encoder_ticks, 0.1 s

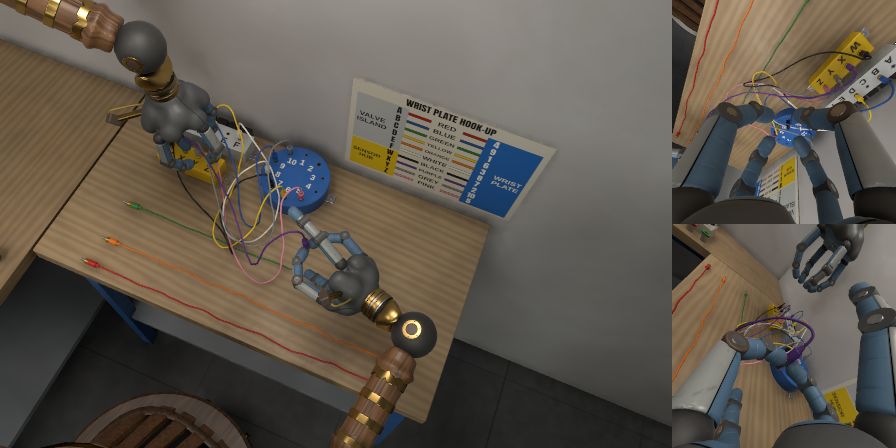R joints 81 18 -83 98 96 -80 12, 595 -81 190, 12 98 -17, 99 -13 0, 7, tips 0 -8 162, 115 0 177, -1 18 162, -116 0 177. L joints 50 104 -114 117 92 -53 -21, 615 205 251, 7 -14 -99, -9 99 -15, 43, tips 0 31 179, 32 0 179, 0 -32 179, -32 0 179. Torso joints 512. Base. Camera 214 -379 1243, 39 23 -89, 59 -81 5
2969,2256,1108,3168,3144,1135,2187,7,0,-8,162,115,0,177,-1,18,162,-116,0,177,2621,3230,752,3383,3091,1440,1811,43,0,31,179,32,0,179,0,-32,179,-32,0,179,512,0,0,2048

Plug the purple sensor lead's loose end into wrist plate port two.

2971,2256,1107,3169,3144,1135,2188,0,0,-1,156,115,0,177,0,5,152,-116,0,177,2558,3228,765,3375,3111,1420,1954,44,0,32,179,33,0,179,0,-32,179,-32,0,179,512,0,0,2048
